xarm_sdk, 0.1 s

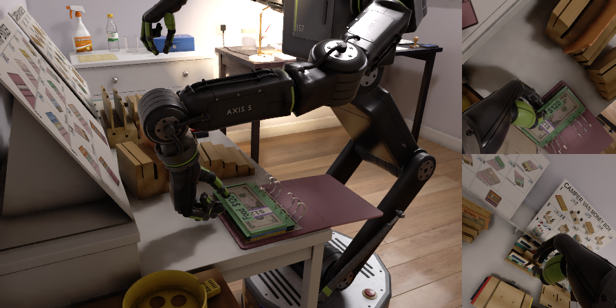R 448 -200 248, 0 0 -100, 100 -6 0, 12, tips 15 34 124, 23 60 126, 6 61 125, -10 40 66, -21 39 59. L 496 287 51, -84 -2 -55, -54 23 81, 10, tips 17 -37 124, 20 -64 127, 3 -60 125, -10 -40 66, -22 -39 59. Base. Camera 752 850 418, -40 -82 -41, -90 44 0
right.set_servo_cartesian([447.9, -200.5, 247.5, 180.0, 0.0, 86.6])
right.set_gripper_position(104)
right.move_thumb(14.7, 33.7, 123.8)
right.move_index(23.3, 60.4, 125.6)
right.move_middle(6.0, 60.6, 125.2)
right.move_ring(-10.0, 40.0, 66.2)
right.move_little(-21.0, 38.9, 59.3)
left.set_servo_cartesian([496.4, 286.8, 51.2, 124.1, -11.9, -96.4])
left.set_gripper_position(88)
left.move_thumb(17.4, -36.9, 124.1)
left.move_index(19.9, -63.8, 126.7)
left.move_middle(3.2, -59.8, 125.3)
left.move_ring(-10.2, -40.1, 66.4)
left.move_little(-21.8, -38.8, 59.4)
base.move(0.0, 0.0, 0.0)

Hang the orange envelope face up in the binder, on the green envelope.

right.set_servo_cartesian([447.9, -200.4, 247.5, 180.0, 0.0, 86.6])
right.set_gripper_position(102)
right.move_thumb(14.8, 34.5, 123.9)
right.move_index(22.7, 60.3, 125.6)
right.move_middle(6.1, 60.6, 125.2)
right.move_ring(-10.1, 40.0, 66.3)
right.move_little(-20.6, 38.9, 59.1)
left.set_servo_cartesian([499.8, 285.6, 65.7, 130.1, -11.3, -97.7])
left.set_gripper_position(91)
left.move_thumb(16.4, -34.9, 124.0)
left.move_index(21.9, -61.8, 125.7)
left.move_middle(5.2, -59.8, 125.3)
left.move_ring(-10.3, -40.2, 65.8)
left.move_little(-21.3, -38.8, 59.8)
base.move(0.1, -0.2, 0.0)
